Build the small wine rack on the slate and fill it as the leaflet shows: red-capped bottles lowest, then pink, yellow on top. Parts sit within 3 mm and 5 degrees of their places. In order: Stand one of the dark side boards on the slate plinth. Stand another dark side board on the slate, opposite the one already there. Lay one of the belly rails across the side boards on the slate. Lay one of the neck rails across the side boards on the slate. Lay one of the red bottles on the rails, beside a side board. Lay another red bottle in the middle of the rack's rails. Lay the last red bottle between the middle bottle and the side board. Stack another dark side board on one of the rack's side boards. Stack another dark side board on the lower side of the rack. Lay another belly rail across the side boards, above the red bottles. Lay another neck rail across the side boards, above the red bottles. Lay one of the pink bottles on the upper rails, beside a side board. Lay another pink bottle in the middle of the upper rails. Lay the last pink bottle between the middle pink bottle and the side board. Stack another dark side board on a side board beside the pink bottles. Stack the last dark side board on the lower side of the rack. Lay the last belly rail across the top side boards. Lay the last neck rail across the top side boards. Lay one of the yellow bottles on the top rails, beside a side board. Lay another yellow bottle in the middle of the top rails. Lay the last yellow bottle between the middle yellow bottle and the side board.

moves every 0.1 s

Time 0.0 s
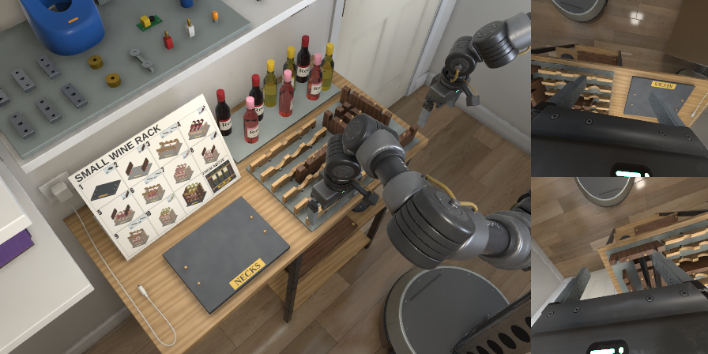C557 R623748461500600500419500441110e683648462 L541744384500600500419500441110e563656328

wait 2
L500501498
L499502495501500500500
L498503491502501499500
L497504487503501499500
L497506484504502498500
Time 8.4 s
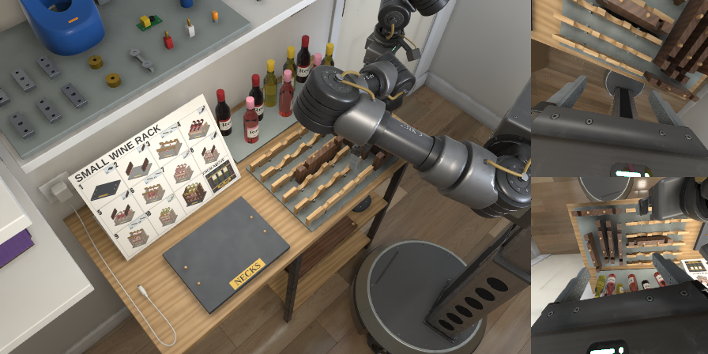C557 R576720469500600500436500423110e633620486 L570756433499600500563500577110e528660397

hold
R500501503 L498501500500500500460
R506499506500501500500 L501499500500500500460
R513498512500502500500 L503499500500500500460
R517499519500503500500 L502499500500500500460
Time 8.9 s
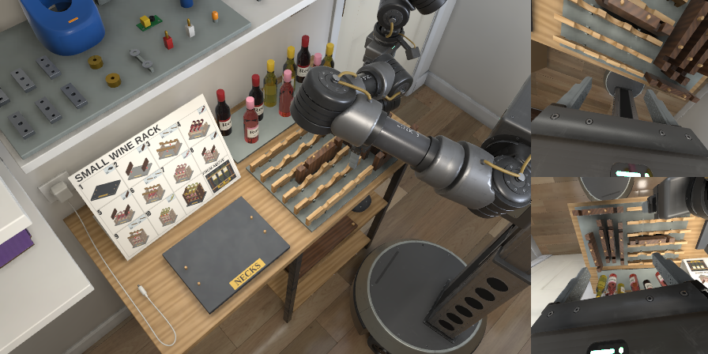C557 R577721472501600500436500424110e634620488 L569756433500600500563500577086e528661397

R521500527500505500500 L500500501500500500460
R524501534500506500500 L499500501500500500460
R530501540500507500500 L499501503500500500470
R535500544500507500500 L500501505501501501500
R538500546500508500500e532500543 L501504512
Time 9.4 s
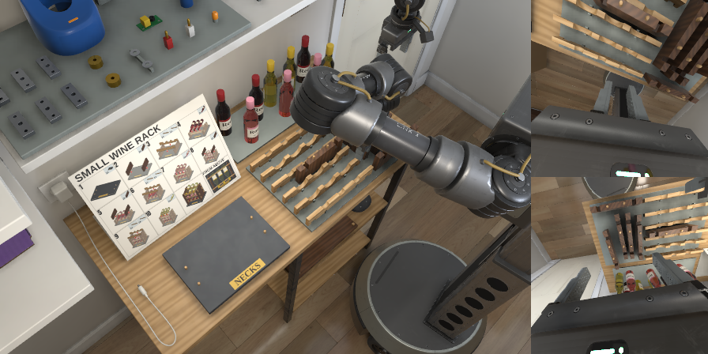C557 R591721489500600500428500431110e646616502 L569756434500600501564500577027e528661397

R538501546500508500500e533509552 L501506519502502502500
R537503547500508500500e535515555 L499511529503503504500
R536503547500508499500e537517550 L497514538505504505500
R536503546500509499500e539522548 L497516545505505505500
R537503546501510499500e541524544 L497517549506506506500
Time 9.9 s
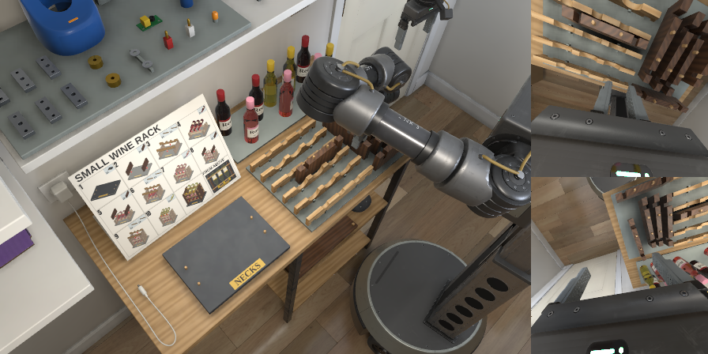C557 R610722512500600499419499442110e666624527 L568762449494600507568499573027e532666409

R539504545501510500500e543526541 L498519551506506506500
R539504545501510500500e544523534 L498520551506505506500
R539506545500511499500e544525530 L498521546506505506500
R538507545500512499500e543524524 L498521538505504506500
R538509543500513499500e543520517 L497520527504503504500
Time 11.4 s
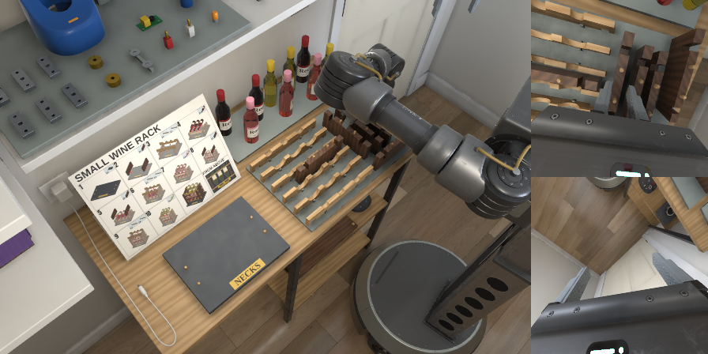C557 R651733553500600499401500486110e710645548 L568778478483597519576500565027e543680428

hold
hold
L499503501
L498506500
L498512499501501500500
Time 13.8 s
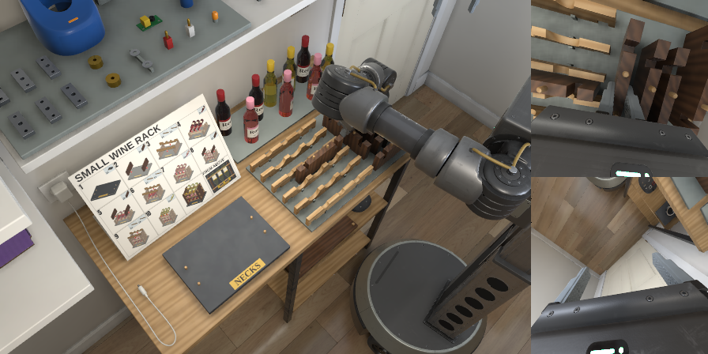C557 R651733553500600500401500486110e710645548 L567789479484597520576500565018e542689428

L500478500
L500467499
L498460497e499466495
L494458493
L488460488
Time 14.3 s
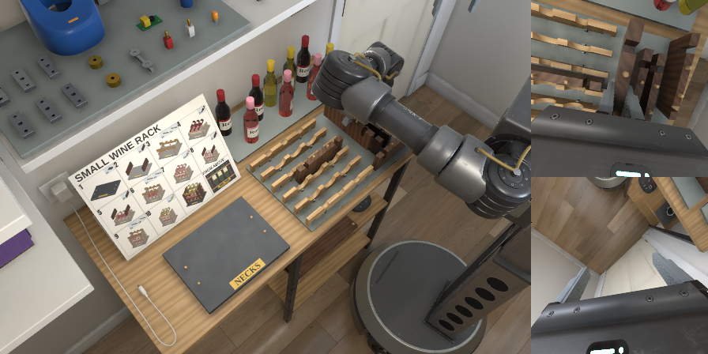C557 R652733553500600500401500486110e710645548 L566773477483596520576499565018e541675425

L481468479
L474476473
L467486465
L463491461
L461496459
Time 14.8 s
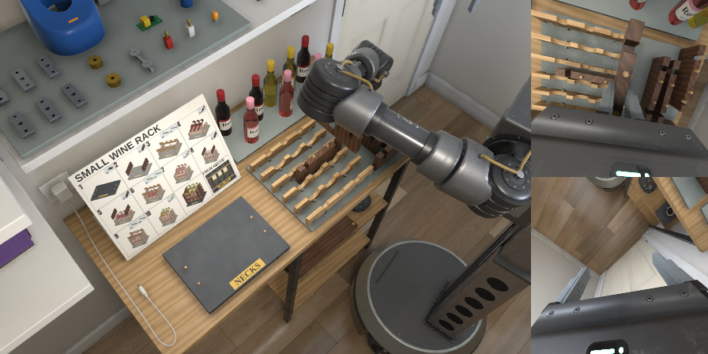C557 R651733553500600499401500486110e710645548 L552762463484597520576499565018e531667406

L461498459e481498448
L461500458e484499447
L461501458e487501446
L460503458
L460505457
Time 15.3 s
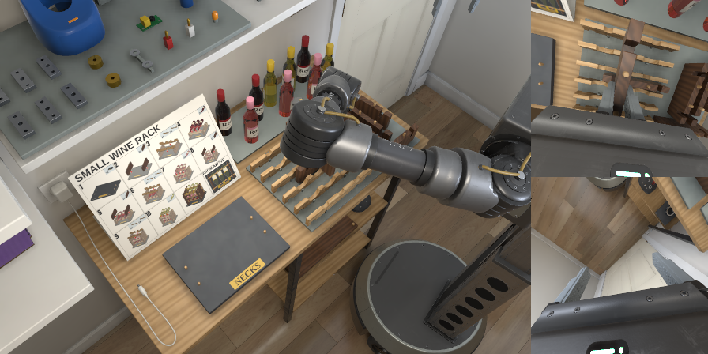C557 R652733553500600499401500486110e710645548 L531762443484597520576499565018e521668379

L461506458
L461507458
L462507459e501509453
L461507459e504506457
L461507459500500501500
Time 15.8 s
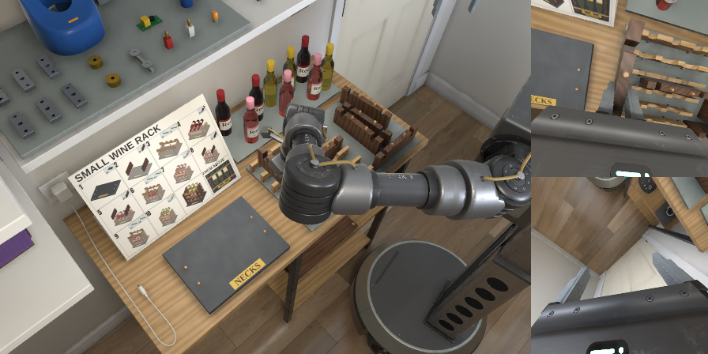C557 R651733553500600500401500486110e710645548 L511766423484597520576499565018e520673353

L461507458
L461506459
L460507458e507515468
L461507458
L462507458
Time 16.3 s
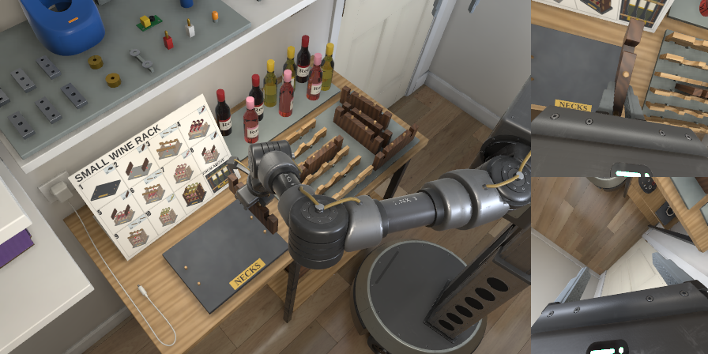C557 R651733553500600500401500486110e710645548 L490770402484597520576499564018e523679336

L461507459
L461507459
L461507459
L461507459
L461507459
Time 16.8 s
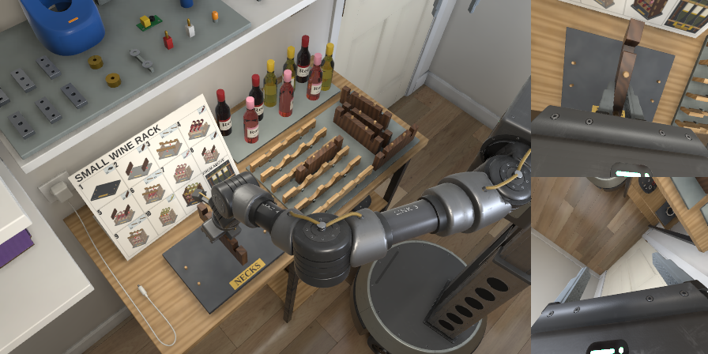C557 R651733553500600500401500486110e710645548 L470774382484597520576499565018e525683330

L462507460
L467510465
L472513471
L479515478
L486514486
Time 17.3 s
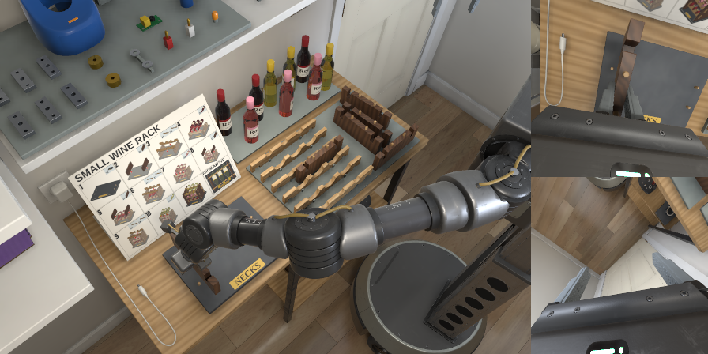C557 R651733553500600500401500486110e710645548 L453780366484596521576499565018e522689337

L493511492
L497507496
hold
hold
hold
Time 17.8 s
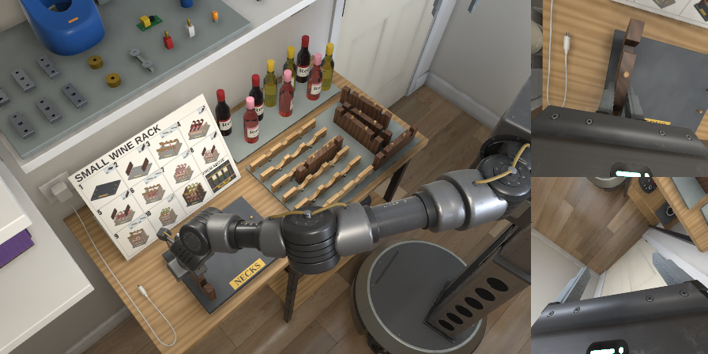C557 R651733553500600500401500486110e710645548 L451783363483596520576500565018e521692340

hold
hold
L500499501
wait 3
L500500499
L499501498
L499502498
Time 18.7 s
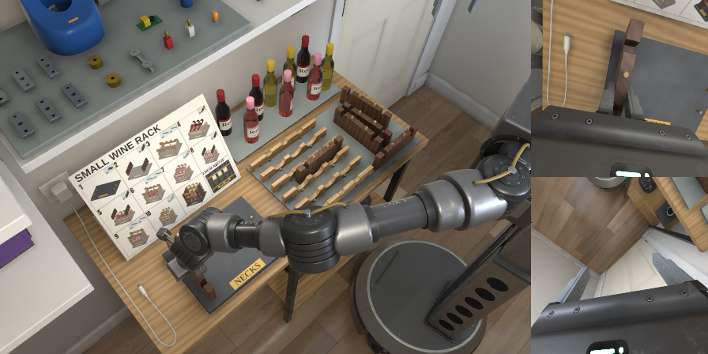C557 R651733553500600500401500486110e710645548 L451783363483596520576500565018e521692340

L499503500
L500504501
L501504500
L501504500
L501504500
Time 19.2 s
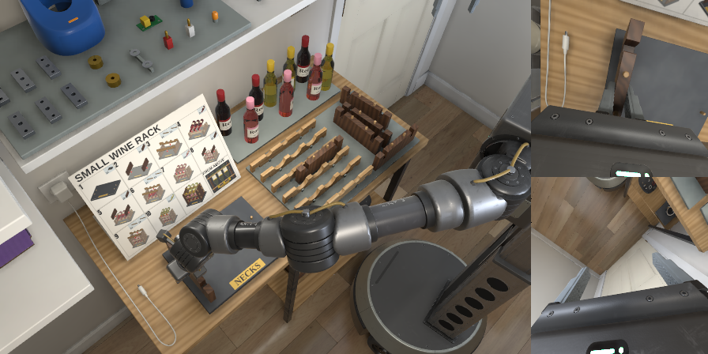C557 R651733553500600500401500486110e710645548 L451786363483596520576500565018e521693341

L500504500
L500504500
L500504500
L500504500
hold
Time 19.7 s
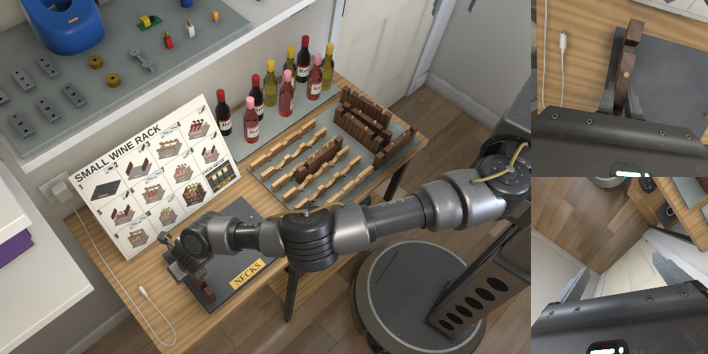C557 R651733553500600500401500486110e710645548 L451788363483596520576500565018e521695342

hold
hold
L501501500500500500510
hold
hold
L500501500
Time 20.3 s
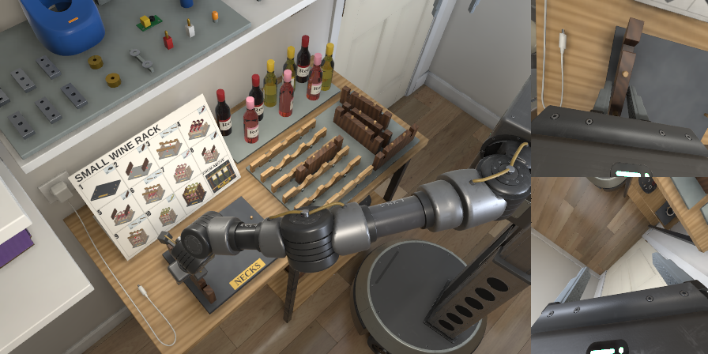C557 R651733553500600500401500486110e710645548 L451788363483597520576500565028e521695342

hold
hold
hold
L500497500
L500493500
L500485500
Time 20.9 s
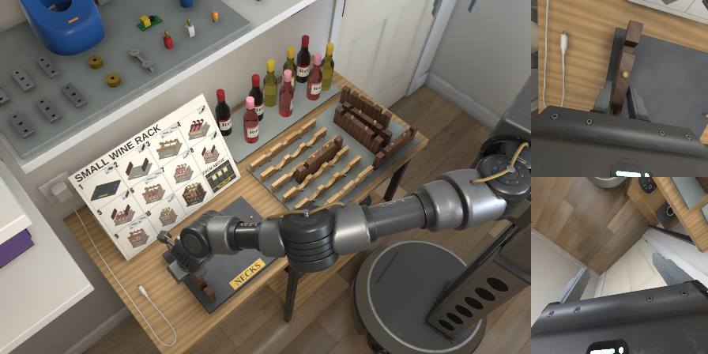C557 R651733553500600500401500486110e710645548 L451787363483596520576500565028e521694341

L501478500499501500500
L504471503499502500500
L508469508499503500500e503482489
L514473515498507500500e503485488
L521481522497510500500
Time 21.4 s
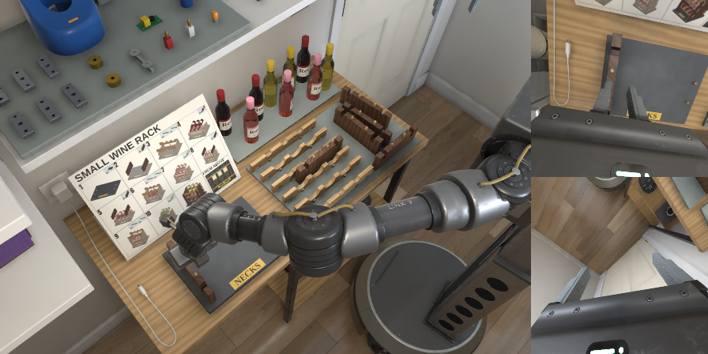C557 R652733553500600500401500486110e710645548 L455773367484597519581502559028e522686337

L529489530496514500500
L535495536495516501500
L540498540495519501500
L542500541495519500500
L542500543495520500500
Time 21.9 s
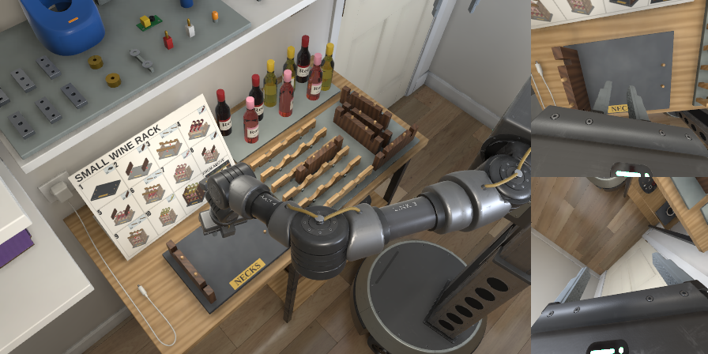C557 R652733553500600500401500486110e710645548 L474771386487598515594508532028e523682334

L542501543495520500500e495492516
L541501543495520500500e494491521
L541500542496520499500
L542500542496520499500
L542500543496520499500
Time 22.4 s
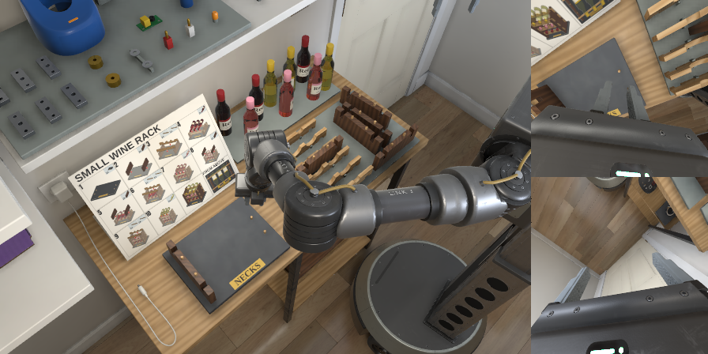C557 R651733553500600500401500486110e710645548 L496771407491599511599509496028e521679345

L542501543496520499500
L541501542496520499500
L542501542496520499500e496494544
L542501543496520499500e498493548
L542500543496520499500e501493552
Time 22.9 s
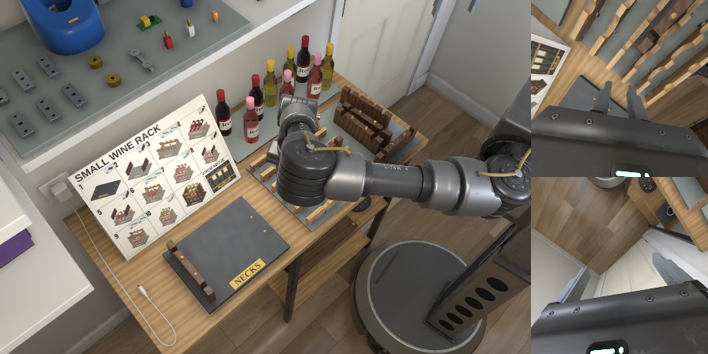C557 R651733553500600500401500486110e710645548 L517772428495600506592507461028e519676366

L542500542497520498500
L541500542497520498500
L540501540497519498500
L537504537497518498500
L533508533498516498500
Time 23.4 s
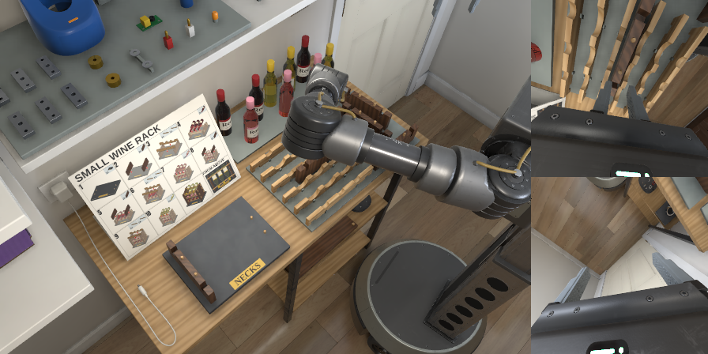C557 R651733553500600500401500486110e710645548 L538773447499600501574501433028e523676392

L526510526499512499500
L518511518500508499500
L510510510500505499500
L505507505
L502503502500501500500
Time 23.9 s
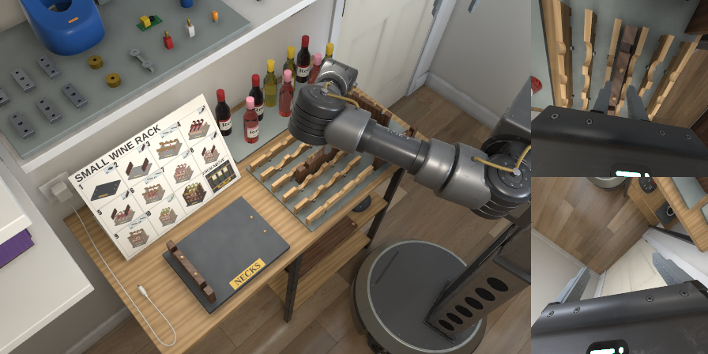C557 R651733553500600500401500486110e710645548 L545778454500600500566500425028e527679403

hold
hold
hold
hold
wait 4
L499501500
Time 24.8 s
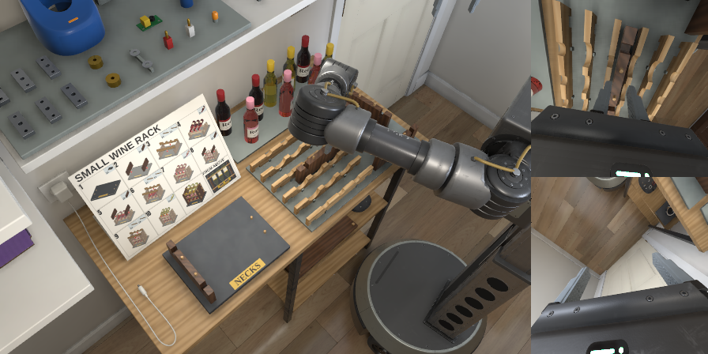C557 R651733553500600500401500486110e710645548 L545778454500600500566500425028e527679404

L498503499
L497508499
L497512499
L498516500
L499519500
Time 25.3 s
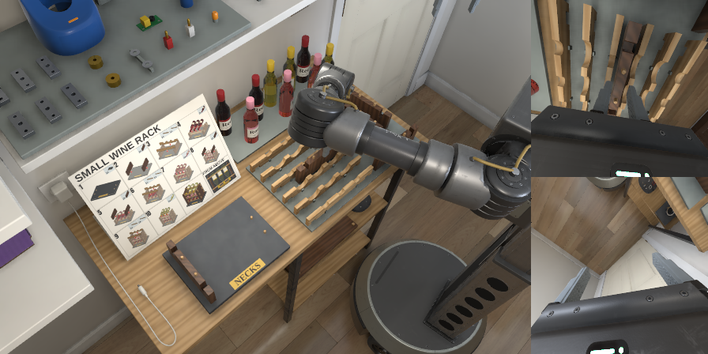C557 R651733553500600500401500486110e710645548 L544781454500600500566500425028e527683404

L499520500
L499517500
L500512500e500504503
L501506500e500502502
L500502500e500500501
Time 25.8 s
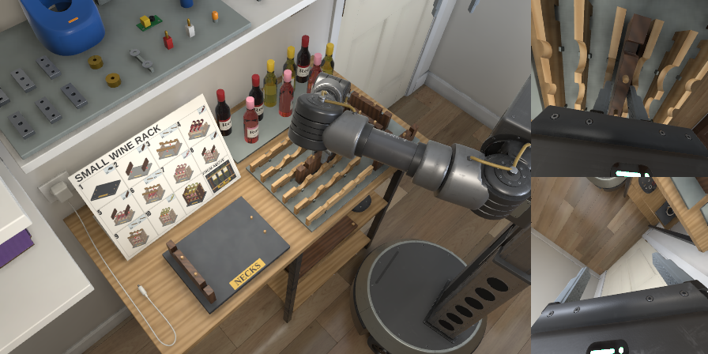C557 R651733553500600500401500486110e710645548 L544790454500600500566500425028e527687405

hold
L500500500500501500472
hold
L500500499500500500500
hold
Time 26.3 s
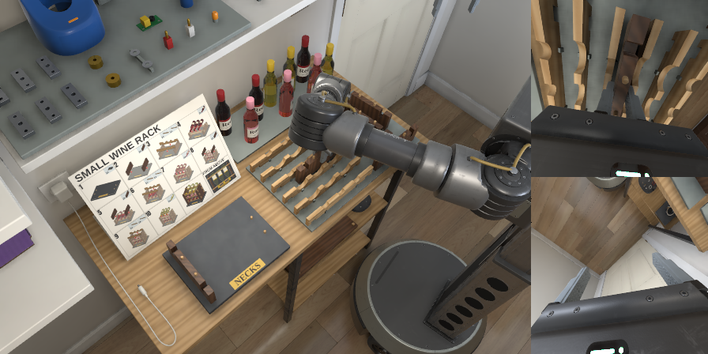C557 R651733553500600500401500486110e710645548 L544790454500600500566500424018e528687406

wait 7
L500500499
hold
hold
L500497499
L500493500
L500485500
L500477500
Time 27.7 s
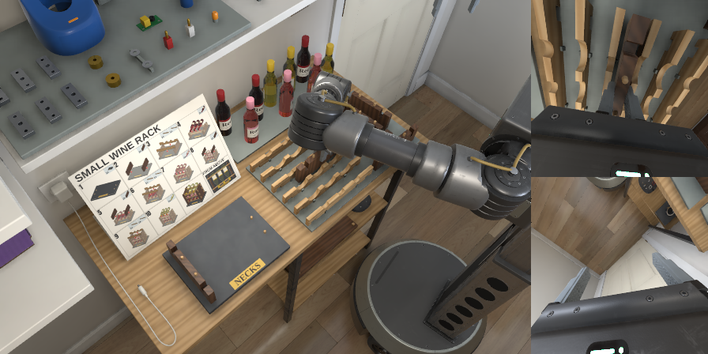C557 R651733553500600500401500486110e710645548 L544787454500600500566500425018e527685405

L499470498500499500500
L497467496500496500500
L494472491500493500500
L489480487500490500500
L485488482500487500500
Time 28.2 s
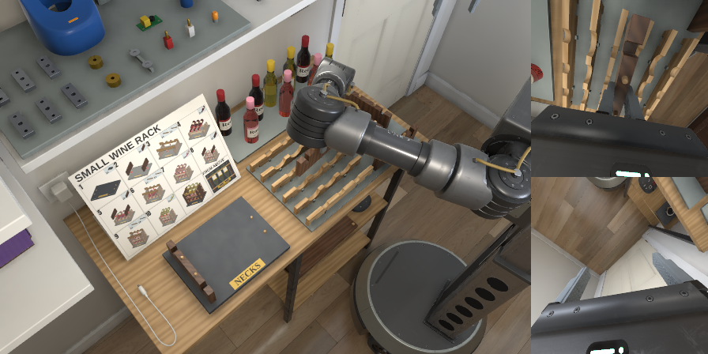C557 R652733553500600500401500486110e710645548 L541774451500600500572501431018e525676399

L483494479500484499500
L481498477500481500500
L479499475500480500500
L478499474499479500500
L479499474499479500500
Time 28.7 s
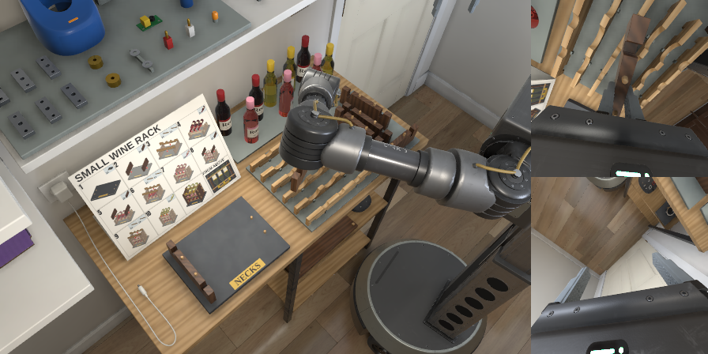C557 R651733553500600500401500486110e710645548 L531772440500600500590500457018e521676385

L479500475500479500500
L479500475500480500500e496500472
L478500474500480500500e497500473
L478499474500479501500e498500474
L479499474500479501500e499501475
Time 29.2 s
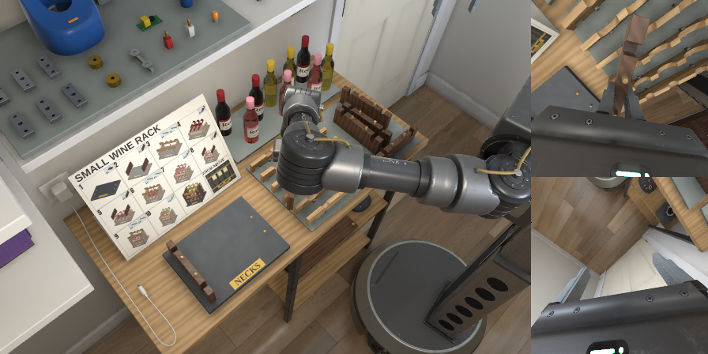C557 R651733553500600500401500486110e710645548 L520772427500600500600500493018e519677372

L479499475500479500500e500500477
L479500475500479500500e500502477
L479500475500480500500
L479502474500480500500
L479503473499479500500
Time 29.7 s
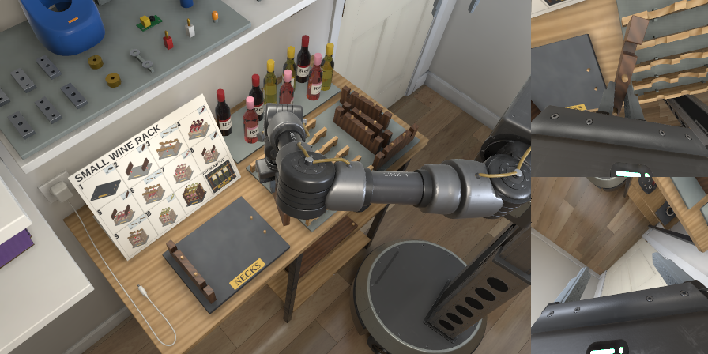C557 R651733553500600500401500486110e710645548 L510772416500600500597500526017e519678360

L479505474499479500500
L480507477500481500500
L482512479500483501500
L485515482500485501500
L489517486500489500500
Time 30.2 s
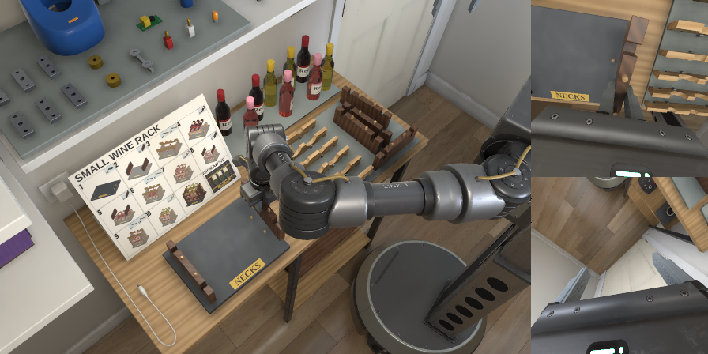C557 R651733553500600500401500486110e710645548 L499778403500600500581500558017e519683352

L492516490500492500500
L496513495
L498508497500498501500
L500504499
L500500500
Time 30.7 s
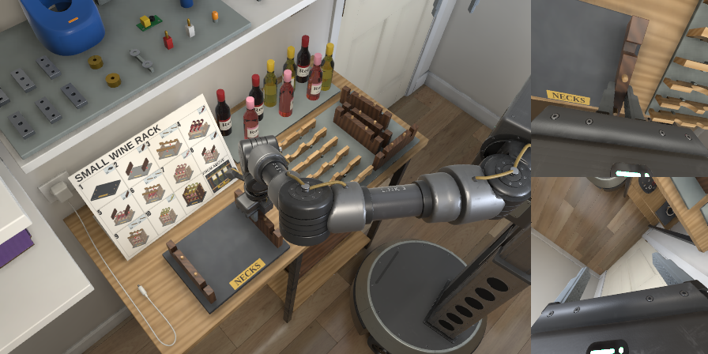C557 R651733553500600500401500486110e710645548 L496784400500600500577500564017e519686351

hold
hold
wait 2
L500498500
L500497500500499499500
L500496500
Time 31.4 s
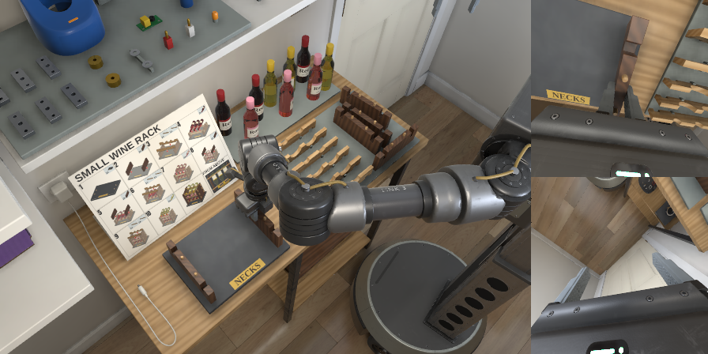C557 R651733553500600500401500486110e710645548 L496783401500600500576500565017e519686351

L500496500
hold
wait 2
L500501500500501501500
L500502499
L500504499
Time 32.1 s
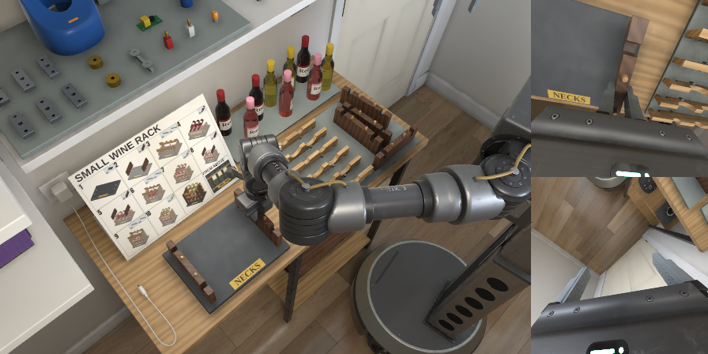C557 R651733553500600500401500486110e710645548 L496783401500600500577500564017e519686351

L500504500
L500504500
L500504500
L501505500
L500506500
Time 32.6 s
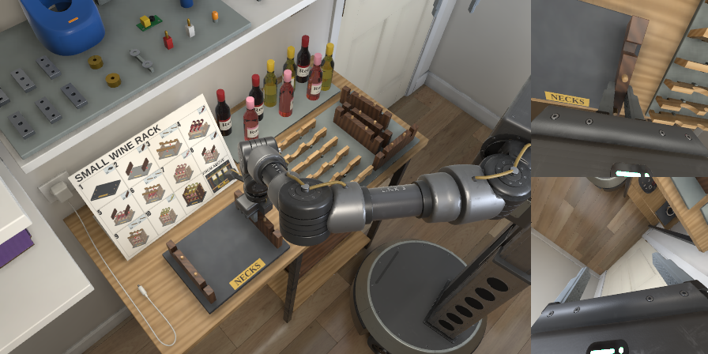C557 R652733553500600500401500486110e710645548 L496785401500600500577500564017e519687352

L500505500
L500503500
hold
hold
L500501499500500500511
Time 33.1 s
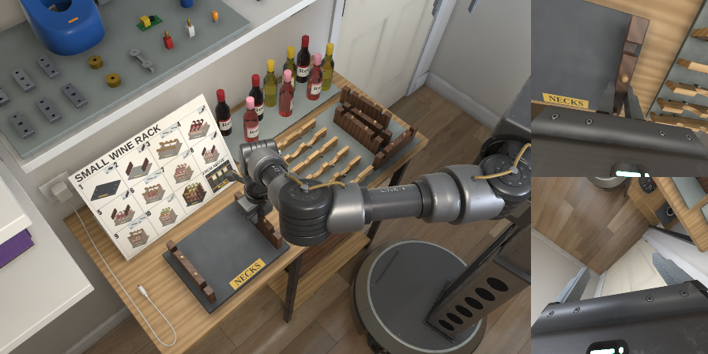C557 R651733553500600500401500486110e710645548 L496787401500600500577500564017e519688352

hold
hold
L500500500
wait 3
L500497500500500500494
L500494500
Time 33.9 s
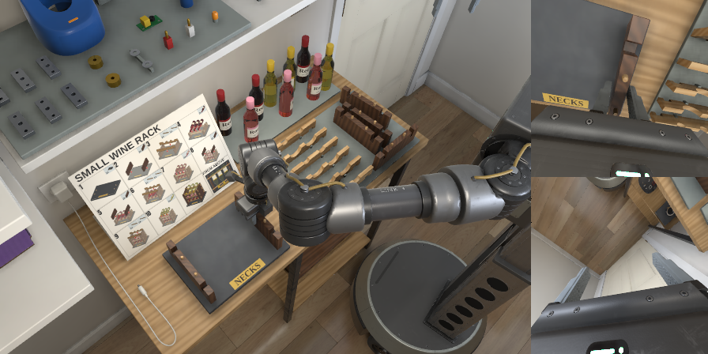C557 R651733553500600500401500486110e710645548 L496786400500600500577500564028e519688352

L500486500
L500478500e501485498
L501472503500498500500
L503470506500496500500
L505474510500493500500
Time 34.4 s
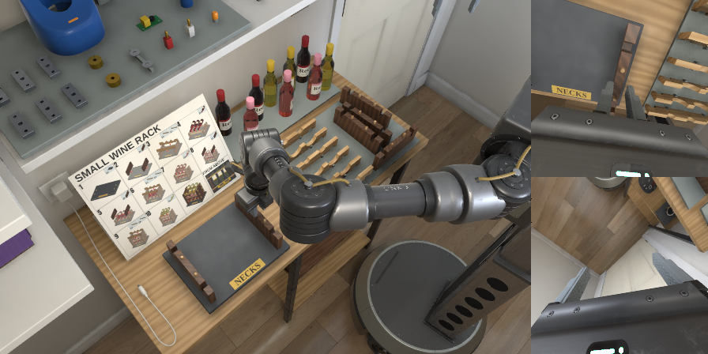C557 R651733553500600500401500486110e710645548 L496775402500600500575500566022e519682351

L507482514500490500500
L509491519500486500500
L510496523500483500500
L511501526500481499500
L512503528500480499500e498497526
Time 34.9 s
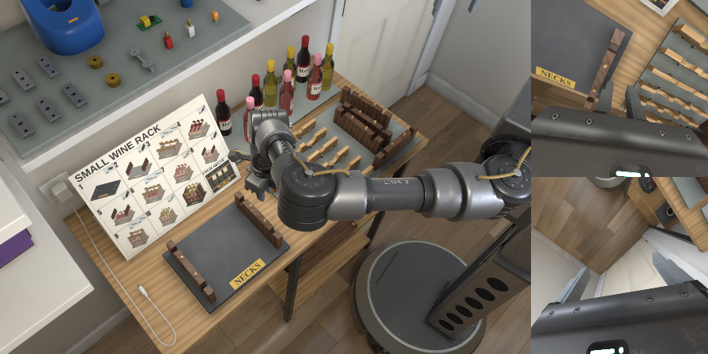C557 R651733553500600500401500486110e710645548 L501771411500600500556500583022e519680357

L513505528500480500500e499494529
L513505528500480500500e499499526
L513506528500480500500
L512507527500480500500
L512508527500480500500
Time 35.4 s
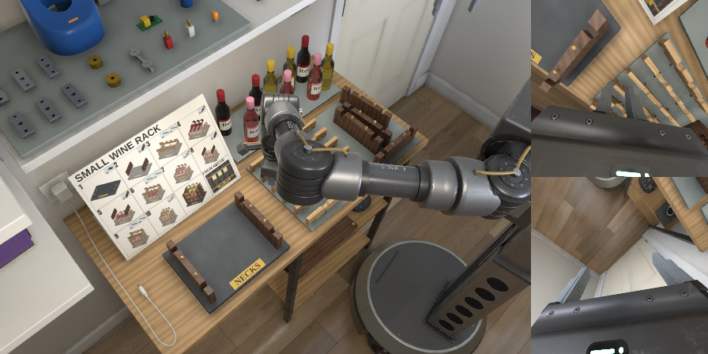C557 R652733553500600500401500486110e710645548 L508774425500600500523500597022e519681371

L512507528500480500500
L513507528500480500500
L513506528500480500500e503502527
L513507528500479500500e504499528
L512506528500480500500e505502528
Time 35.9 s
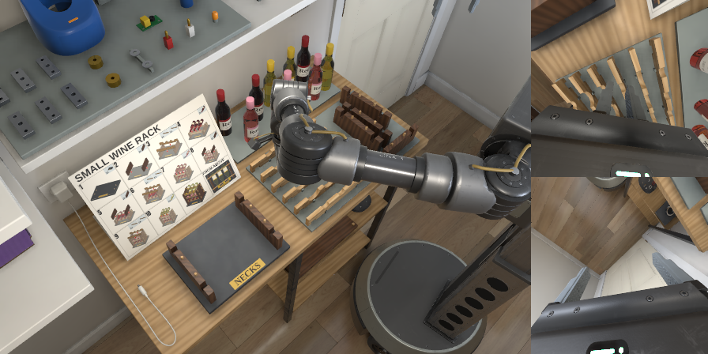C557 R651733553500600500401500486110e710645548 L515777439500600500488500599022e520683384

R500500500 L512507528501480500500e505506525
L512507527500480500500e505510525
L512507527500480500500e507510526
L513507527500480500500
L512508526500481500500
